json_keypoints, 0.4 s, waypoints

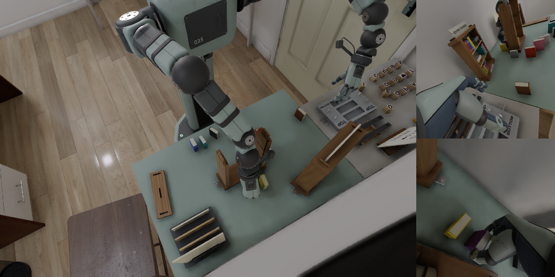R 577 -91 44, -28 9 -96, 91 -30 -29, 25, tips 13 13 104, 13 64 105, 5 36 58, -8 34 52. L 440 365 140, -17 -25 -95, -82 58 -1, 75, tips 13 5 105, 20 -83 105, 5 -84 105, -8 -34 55. Base. Camera 744 -269 891, -44 14 -89, 47 88 -9
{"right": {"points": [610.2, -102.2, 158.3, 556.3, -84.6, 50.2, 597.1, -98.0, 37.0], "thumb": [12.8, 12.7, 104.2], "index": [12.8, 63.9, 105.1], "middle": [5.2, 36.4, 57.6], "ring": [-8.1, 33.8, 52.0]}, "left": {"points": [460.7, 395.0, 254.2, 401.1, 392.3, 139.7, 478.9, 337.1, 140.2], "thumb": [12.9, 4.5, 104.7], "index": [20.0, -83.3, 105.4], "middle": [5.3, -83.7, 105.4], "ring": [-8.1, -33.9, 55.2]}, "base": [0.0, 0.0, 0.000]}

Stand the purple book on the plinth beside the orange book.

{"right": {"points": [610.4, -107.7, 200.7, 562.1, -85.8, 92.0, 589.8, -95.2, 82.2], "thumb": [12.7, 17.6, 104.1], "index": [12.6, 57.5, 105.0], "middle": [5.2, 36.9, 54.9], "ring": [-8.1, 34.9, 49.0]}, "left": {"points": [460.8, 394.9, 254.1, 401.1, 392.3, 139.6, 479.1, 337.0, 140.1], "thumb": [12.8, 4.5, 104.8], "index": [19.3, -82.9, 105.0], "middle": [4.5, -84.1, 105.8], "ring": [-8.1, -33.7, 54.9]}}
